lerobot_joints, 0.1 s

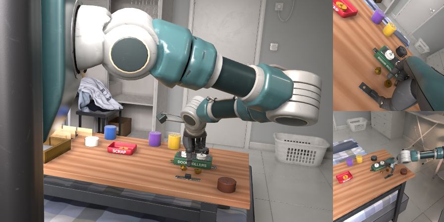R joints 19 76 -41 110 32 -48 57, 503 -373 71, 8 -6 -100, 98 -16 9, 27, tips 15 18 124, 15 76 125, 6 44 74, -10 40 66, -21 39 60. Torso joints 715. Camera -478 -177 432, 97 -11 -20, -10 -99 6
{"j1.pos": 19.0, "j2.pos": 75.7, "j3.pos": -41.2, "j4.pos": 109.6, "j5.pos": 31.7, "j6.pos": -47.8, "j7.pos": 57.0, "grip.pos": 28, "thumb_x.pos": 14.7, "thumb_y.pos": 17.9, "thumb_z.pos": 124.4, "index_x.pos": 15.1, "index_y.pos": 76.3, "index_z.pos": 124.9, "middle_x.pos": 6.1, "middle_y.pos": 43.7, "middle_z.pos": 74.1, "ring_x.pos": -9.7, "ring_y.pos": 39.8, "ring_z.pos": 66.1, "little_x.pos": -21.0, "little_y.pos": 38.8, "little_z.pos": 59.5, "t1.pos": 714.9}

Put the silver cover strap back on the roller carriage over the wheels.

{"j1.pos": 16.8, "j2.pos": 73.5, "j3.pos": -40.7, "j4.pos": 108.7, "j5.pos": 28.3, "j6.pos": -50.1, "j7.pos": 64.1, "grip.pos": 28, "thumb_x.pos": 14.8, "thumb_y.pos": 18.0, "thumb_z.pos": 124.4, "index_x.pos": 15.0, "index_y.pos": 76.7, "index_z.pos": 125.5, "middle_x.pos": 5.8, "middle_y.pos": 43.9, "middle_z.pos": 73.8, "ring_x.pos": -9.8, "ring_y.pos": 40.0, "ring_z.pos": 65.3, "little_x.pos": -20.8, "little_y.pos": 38.7, "little_z.pos": 59.6, "t1.pos": 715.0}
